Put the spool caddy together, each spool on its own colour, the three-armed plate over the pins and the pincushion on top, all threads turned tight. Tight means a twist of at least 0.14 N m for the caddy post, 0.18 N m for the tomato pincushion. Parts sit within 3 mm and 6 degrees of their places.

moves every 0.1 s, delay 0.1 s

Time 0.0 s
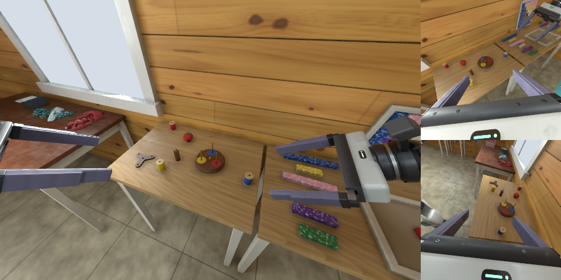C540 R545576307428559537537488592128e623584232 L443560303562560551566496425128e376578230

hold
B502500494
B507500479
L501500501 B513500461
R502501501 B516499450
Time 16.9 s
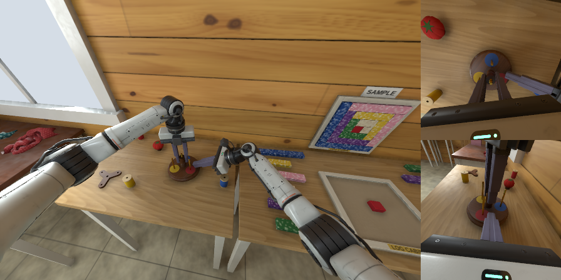C540 R484630357418552522526500597000e564589271 L471624357501600501600499503025e421567302

L501501500500554499500
L501501500500554500500
L501501500501554500500e498498500
L501501500501554499500
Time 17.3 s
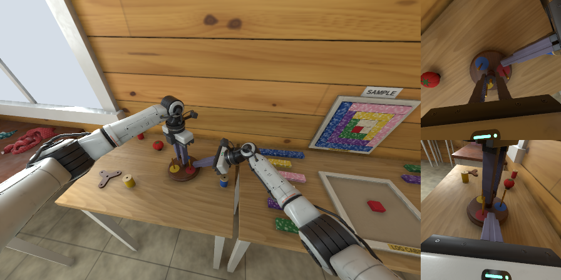C540 R484630357418552522526500597000e564589271 L471624357500600500571500430025e420564303

L501501500500554500500
L501501500500554500500
L501501500500554500500
L501501500501554500500
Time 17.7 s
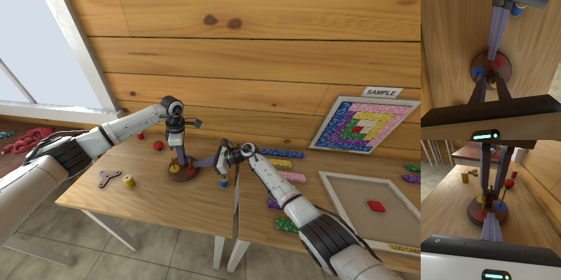C540 R484630357418552522526500597000e564589271 L471624357501600500499500400025e419562303

L501501500501554500500
L501501500501554500500
L501501500500553500500
L501501500500553500500
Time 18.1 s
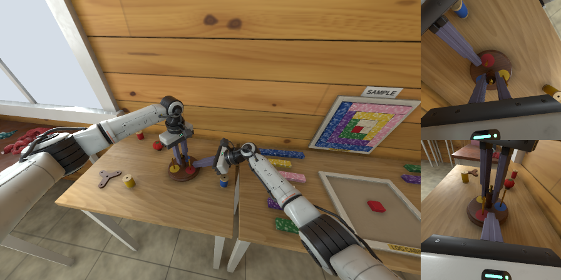C540 R484630357418552522526500597000e564589271 L471624357501600501427501432025e418560303

L501501500501554500500
L501501500501554500500
L501501500501554500500
L501501500500550500511
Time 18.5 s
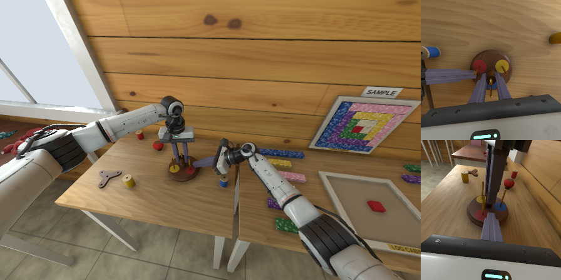C540 R484630357418552522526500597000e564589271 L471624357501600501400501505025e418558304

L501501500500532500500
hold
hold
L499500501500496500500
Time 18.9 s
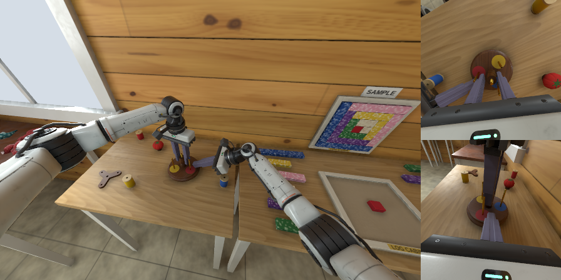C540 R484630357418552522526500597000e564589271 L472625357501600500409501542036e417557304

L499500501500477500500
L499500500500457500500
L500500500499448499500
L500501501499446499500e502508499
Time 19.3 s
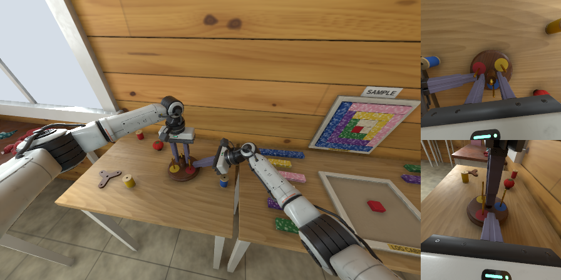C540 R484630357418552522526500597000e564589271 L471624357501600501400501500036e417558304

L500501501499446500500
L500500500499446500500
L500500500500446500500
L500501500500446500500
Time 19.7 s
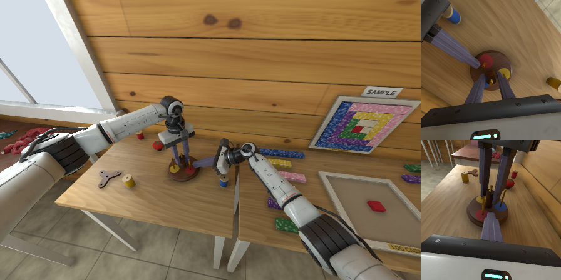C540 R484630357418552522526500597000e564589271 L471624357501600500431501427036e418560303

L500500501500446500500
L500500500499446500500
L500501500499446499500
L500501501500446499500
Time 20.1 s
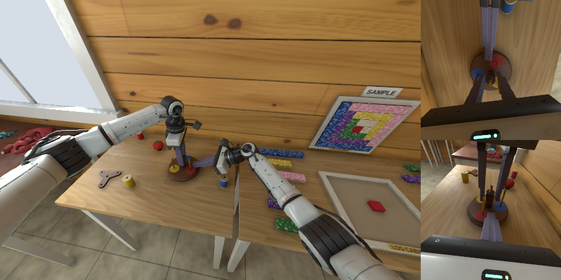C540 R484630357418552522526500597000e564589271 L471624357501600500505500400036e418562303

L500500501500446500500
L501500500499446500500
L500501500499446500500
L500501500499446500500e504509498
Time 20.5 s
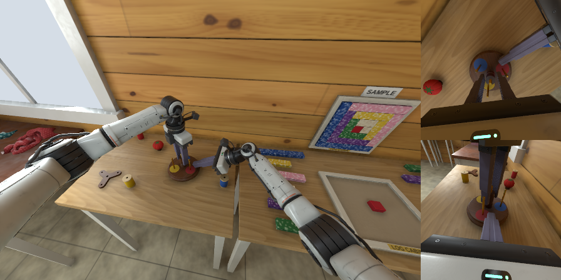C540 R484630357418552522526500597000e564589271 L471624357501600500576499435036e419564303

L500500500500446500500
L500501500500446500500
L500500501500446500500
L500501500499446500500
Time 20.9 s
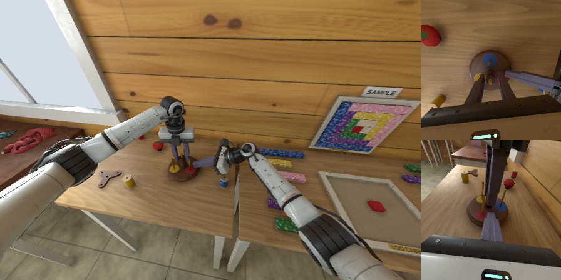C540 R484630357418552522526500597000e564589271 L471624357501600501599499511036e420567302

L500500501499446500500
L500501501499446500500
L500501500500446500500
L500500500500446500500
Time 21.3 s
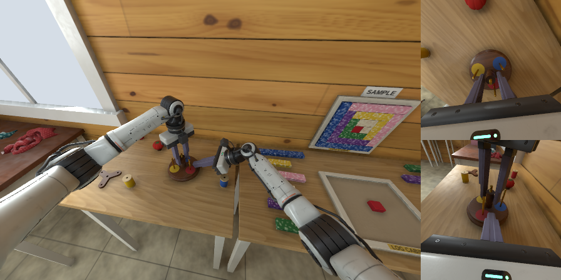C540 R484630357418552522526500597000e564589271 L471625357501600500560499580036e422570301

L500500500499446500500
L499501500499446500500e507511497
L500501501500446500500
L500501500500450500500
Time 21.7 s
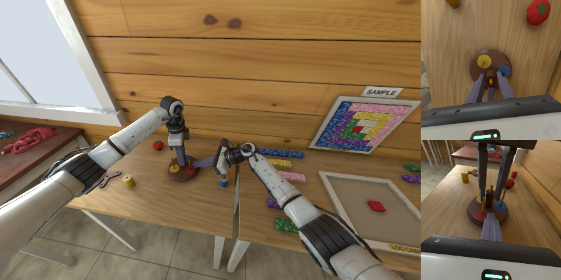C540 R484630357418552522526500597000e564589271 L471624357501600500483500599036e424574300

L500500500500469500500
L500500500499489500500
hold
L500500501500501500485
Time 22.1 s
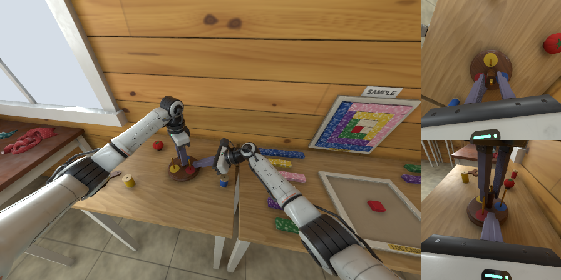C540 R484630357418552522526500597000e564589271 L471624357501600500448500585036e426576300

hold
L500501500500500500500
hold
hold
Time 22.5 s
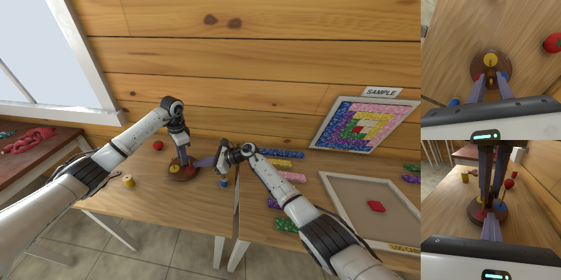C540 R484630357418552522526500597000e564589271 L471624357501600501448500585025e426576300

hold
hold
L501500500500500500494
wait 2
L501500500500523500500
L501500500500545500500
L500500500500554500500
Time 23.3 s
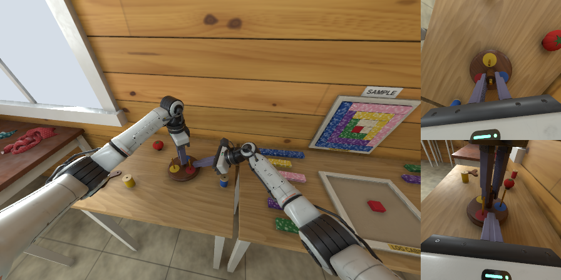C540 R484630357418552522526500597000e564589271 L471624357501600500459500591025e425575300

L500500500501554500500
L501500500501554500500
L501500500501554500500
L501500500501554500500
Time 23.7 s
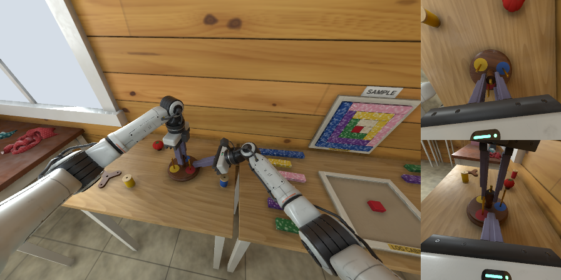C540 R484630357418552522526500597000e564589271 L471624357501600500538499593025e423571301

L501500500501554500500
L501500500501554500500
L501501500501554500500
L501501500500554500500
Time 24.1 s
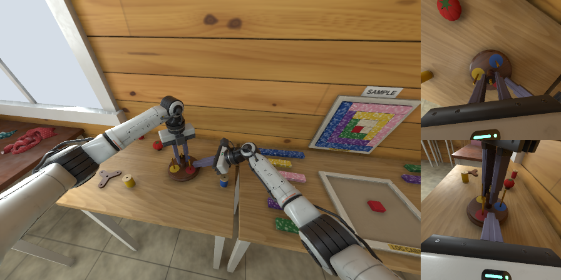C540 R484630357418552522526500597000e564589271 L471624357501600500593499536025e421568302

L501501500500554500500e498497500
L501501500500554500500
L501501500500555500500
L501501500501555499500
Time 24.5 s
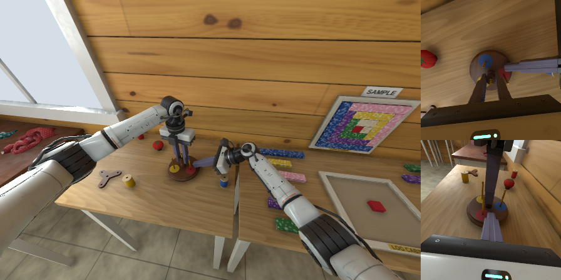C540 R484630357418552522526500597000e564589271 L471624357500600500591500458025e420565302

L501501500501554499500
L501501500500554500500
L501501500500554500500
L501501500501554500500
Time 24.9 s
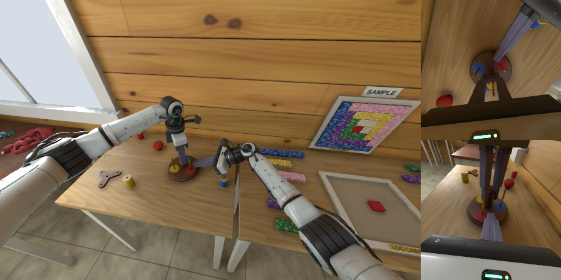C540 R484630357418552522526500597000e564589271 L471624357501600500531500405025e419563303

L501501500501554500500
L501501500501554500500
L501501500501554500500
L501501500501554500500
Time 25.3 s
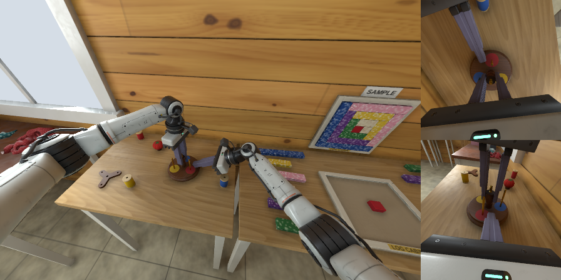C540 R484630357418552522526500597000e564589271 L471625357501600500453501412025e418560303

L501501500501554500500
L501501500501554500500
L501501500501554500500
L501501500501554500500
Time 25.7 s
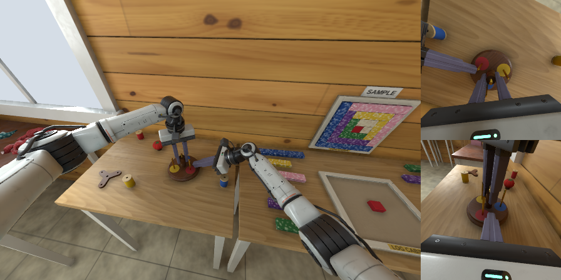C540 R484630357418552522526500597000e564589271 L471625357501600501404501474025e417558304

L501501500500551500511
L501501500500532500500
hold
L501501500500502500500
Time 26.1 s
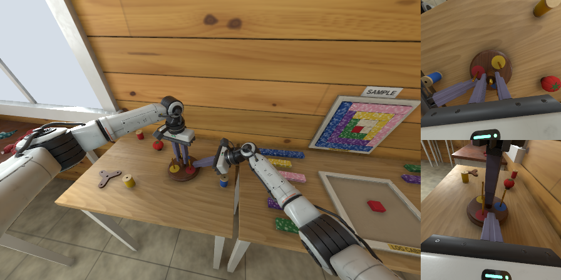C540 R484630357418552522526500597000e564589271 L471625357501600500408501540025e417557304

hold
hold
L499500501500496500500
L499500501500477500500
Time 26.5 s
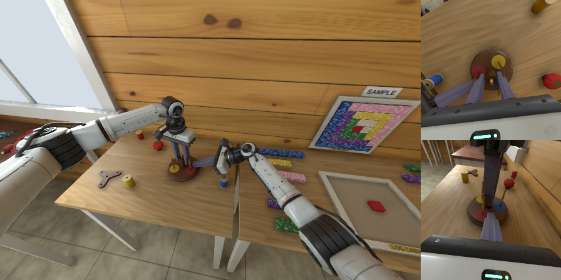C540 R484630357418552522526500597000e564589271 L472625357501600500409501542036e417557304

L499500500500457500500
L500500500500449500500e500507498
L500500501499448499500
L500501500499447499500
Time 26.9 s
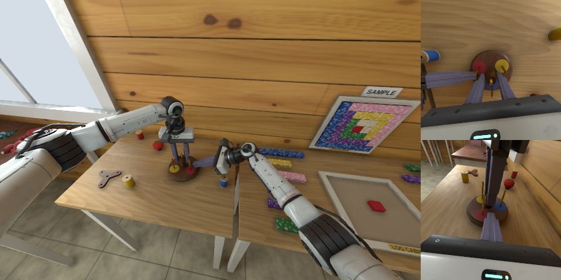C540 R484630357418552522526500597000e564589271 L471624357501600501400501490036e417558304

L500501501500447500500
L500501500500447500500
L500500500499447500500
L500500501499447500500
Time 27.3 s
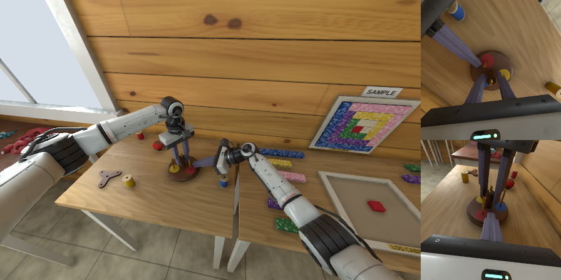C540 R484630357418552522526500597000e564589271 L471625357501600501437501422036e418560303

L501500501500447499500
L500501500500447499500
L499501500499447500500
L500500500499447500500
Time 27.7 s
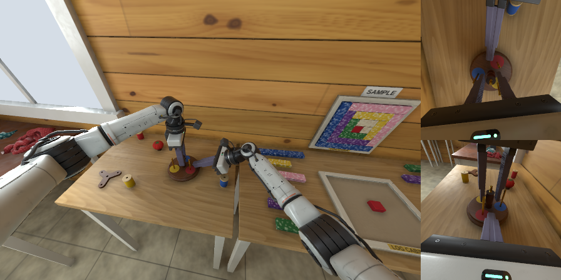C540 R484630357418552522526500597000e564589271 L471625357501600501512501401036e418562303

L501500500500447500500
L500501500500448500500e503509498
L500501501499448500500
L500501501499447499500
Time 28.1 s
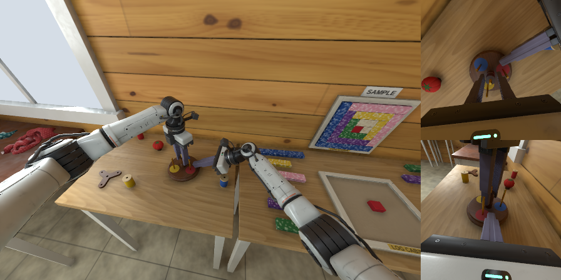C540 R484630357418552522526500597000e564589271 L471625357501600501579500439036e419565303

L500500500500447500500
L500500500500447500500
L501500500499447500500
L500501500499447500500
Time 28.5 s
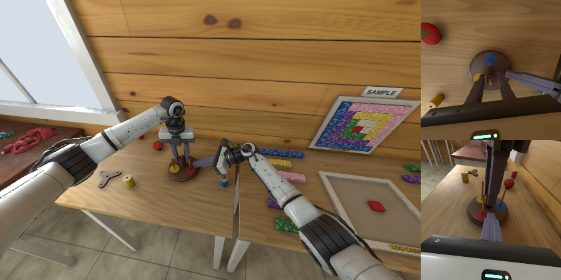C540 R484630357418552522526500597000e564589271 L471625357501600501599499514036e420568302

L499501501500447500500
L500501501500447500500
L500500500499447500500
L500500500499447500500
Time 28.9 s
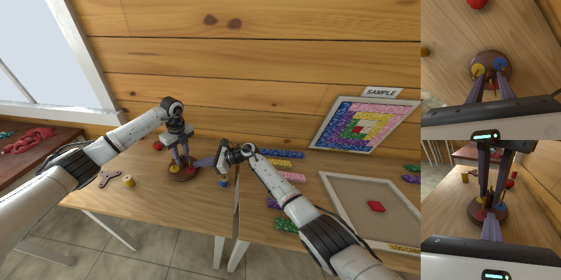C540 R484630357418552522526500597000e564589271 L471625357501600501559499581036e422570301

L500501500499447500500e506511496
L500501501499448500500
L500500501500451500500
L500500500500469500500
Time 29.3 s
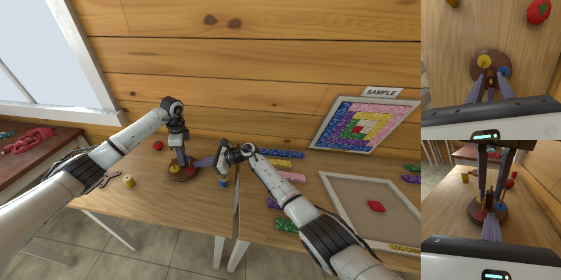C540 R484630357418552522526500597000e564589271 L472625357501600500484500599036e425574300

hold
hold
L500501501500500500482
hold
hold
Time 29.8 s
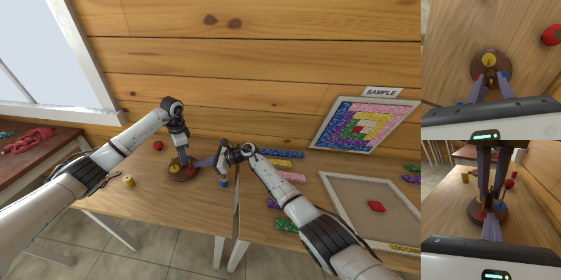C540 R484630357418552522526500597000e564589271 L471625357501600501458500591036e425575300

hold
L500500500
hold
hold
L500500500500500500490
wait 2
L500500500500522500500
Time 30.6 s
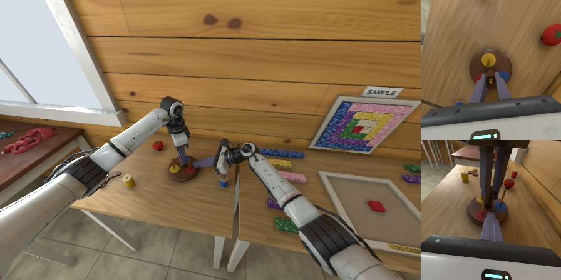C540 R484630357418552522526500597000e564589271 L471625357501600501458500591025e425575300

L500500500500544500500
L500500500500552500500
L500500500501552500500
L500500500501552500500
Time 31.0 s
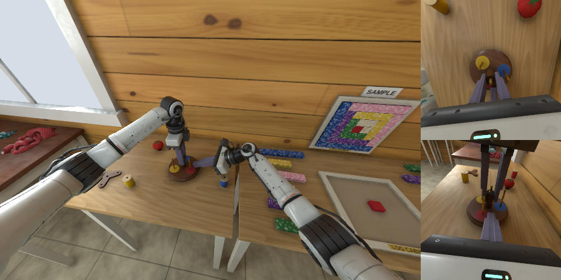C540 R484630357418552522526500597000e564589271 L471625357501600500518500598025e423573301

L500500501501553500500
L500500501501553500500
L500500501502553500500
L500500501502553500500
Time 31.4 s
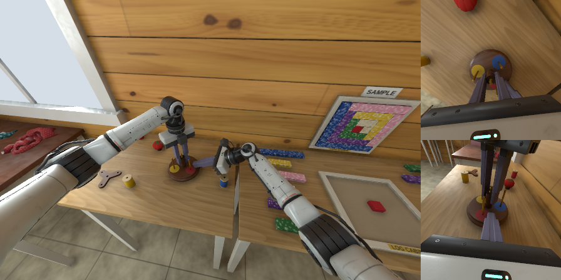C540 R484630357418552522526500597000e564589271 L471625357501600499583500556025e422569302

L500500501501552500500
L500500501501552500500
L501500501501553499500
L501500501501553499500e498498500
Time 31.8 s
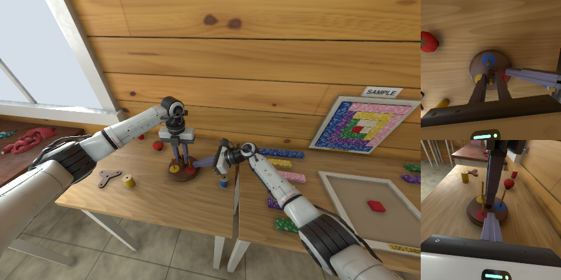C540 R484630357418552522526500597000e564589271 L471625357500600500598500481025e420566302

L501500501501552499500
L501500501501552499500
L501500501501552499500
L502501501501549499500
